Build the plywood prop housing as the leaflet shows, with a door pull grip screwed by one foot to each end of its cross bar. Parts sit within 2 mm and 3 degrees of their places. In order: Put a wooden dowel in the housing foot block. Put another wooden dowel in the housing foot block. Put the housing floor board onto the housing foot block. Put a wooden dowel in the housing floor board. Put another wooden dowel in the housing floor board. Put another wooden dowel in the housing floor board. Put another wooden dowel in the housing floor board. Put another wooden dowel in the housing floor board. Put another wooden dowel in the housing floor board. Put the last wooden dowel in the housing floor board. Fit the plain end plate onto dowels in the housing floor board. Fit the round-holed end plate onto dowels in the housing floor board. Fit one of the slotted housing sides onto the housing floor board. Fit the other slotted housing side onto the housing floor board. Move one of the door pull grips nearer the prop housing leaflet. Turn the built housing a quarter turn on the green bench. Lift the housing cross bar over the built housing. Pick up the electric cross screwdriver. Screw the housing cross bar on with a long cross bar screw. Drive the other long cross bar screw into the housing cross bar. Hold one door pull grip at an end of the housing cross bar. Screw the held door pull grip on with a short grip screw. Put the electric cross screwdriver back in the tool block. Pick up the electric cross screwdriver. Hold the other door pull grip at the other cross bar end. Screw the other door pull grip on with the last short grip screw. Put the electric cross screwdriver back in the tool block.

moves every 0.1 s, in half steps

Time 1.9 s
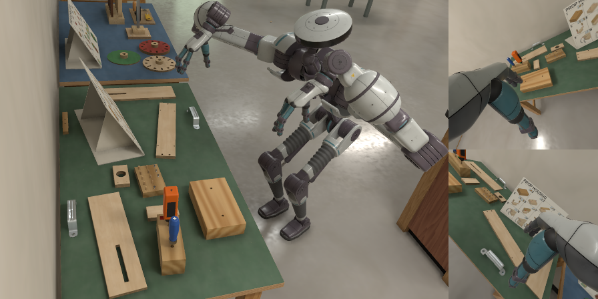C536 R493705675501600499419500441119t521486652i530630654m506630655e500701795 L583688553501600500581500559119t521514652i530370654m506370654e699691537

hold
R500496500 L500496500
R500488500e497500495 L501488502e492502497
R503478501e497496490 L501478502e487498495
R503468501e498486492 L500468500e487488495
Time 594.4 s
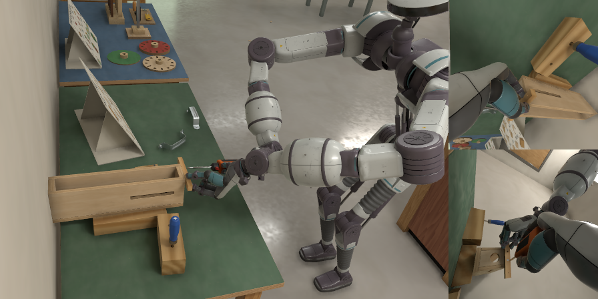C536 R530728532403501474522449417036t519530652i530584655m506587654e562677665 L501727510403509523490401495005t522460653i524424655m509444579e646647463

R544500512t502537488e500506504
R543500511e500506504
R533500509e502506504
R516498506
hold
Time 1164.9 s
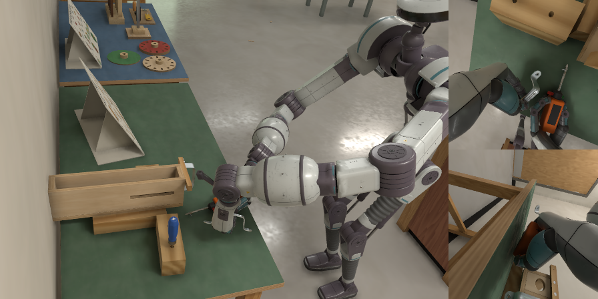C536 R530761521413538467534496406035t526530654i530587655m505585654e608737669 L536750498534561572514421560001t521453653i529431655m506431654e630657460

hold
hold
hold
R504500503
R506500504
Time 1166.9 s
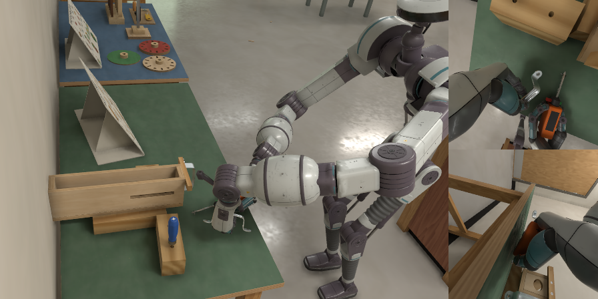C536 R535761523413538467534496406035t527530654i530587655m505585654e611739672 L536750498534561572514421560002t522453653i531432655m505431654e630657460

R512498501
R512498501
R511498499
R511498499
R513500498
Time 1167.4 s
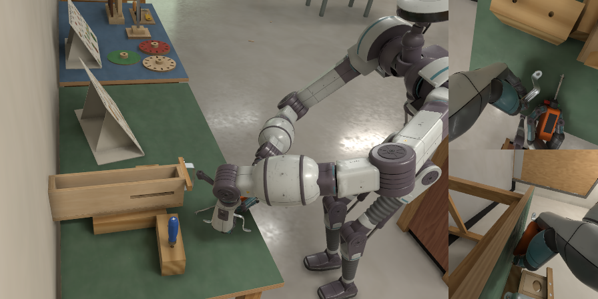C536 R538761523413538468534497406035t527530654i530587655m505585654e613740672 L536750498534561572514421560002t522453653i531432655m505431654e630657460

R511500499
R510498497
R510498497
R511498495
R509498496
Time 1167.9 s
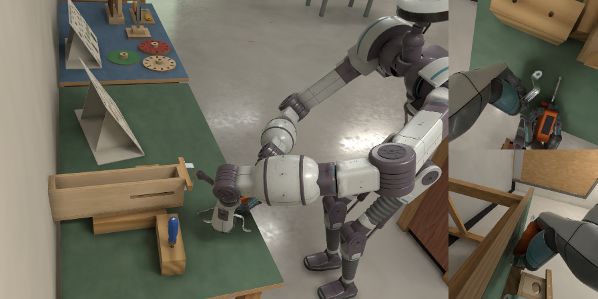C536 R540761523413538468534496406035t527530654i530587655m505585654e615742672 L536750498534561572514421560002t522453653i531432655m505431654e630657460

R507498497t501528492
R504496500
R503492501 Lt504476491i498514494m501508496
R500490500
R500492500
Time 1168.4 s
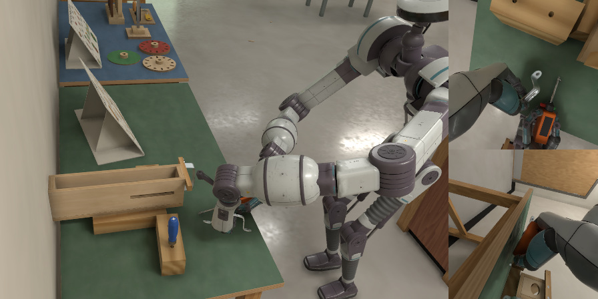C536 R542760522413538468534496406035t527530654i530587655m505585654e615741672 L536750498534561572514421560001t522453653i530431655m506431654e630657460

R500496500
hold
hold
R500494509501502497500
R499492521503502496500
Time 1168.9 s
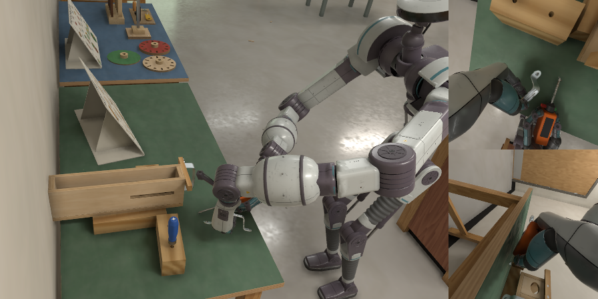C536 R541759523414539468533497406035t527530654i530587655m505585654e615741672 L536750498534561572514421560001t522453653i529431655m506431654e631657460

R500494527
R500502527
R500508518
R499510507t500528492
R501508497
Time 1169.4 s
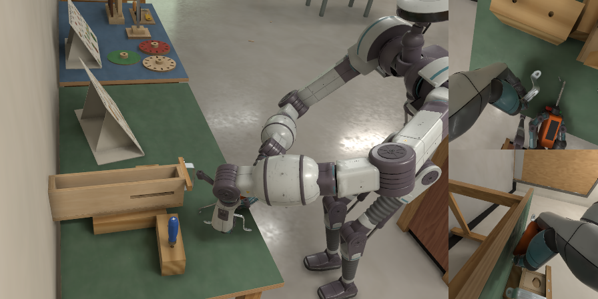C536 R541760528414540469533497406035t527530654i530587655m505585654e614740677 L536750498534561572514421560001t522453653i529431655m506431654e630657460

R502506495
R505502491
R505500493
R507498492
R505498493
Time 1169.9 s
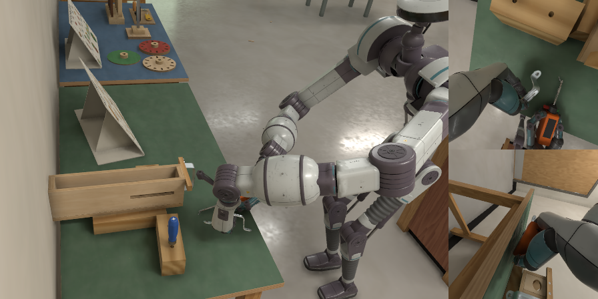C536 R542761526414540469533497406035t527530654i530587655m505585654e615741675 L536750498534561572514421560001t522453653i529431655m506431654e630657460

R506498490
R505498493
R504498494
R503498496
hold
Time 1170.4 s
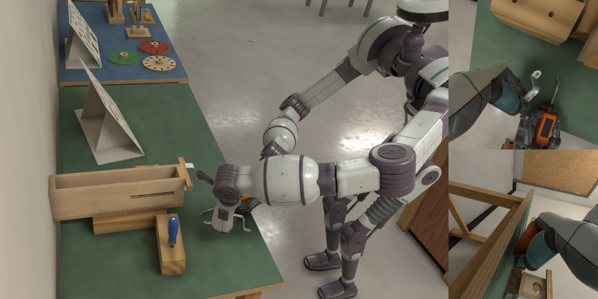C536 R543761524414540469533497406035t527530654i530587655m505585654e616742673 L536750498534561572514421560001t522453653i529431655m506431654e630657460

hold
hold
hold
hold
R501498497
hold
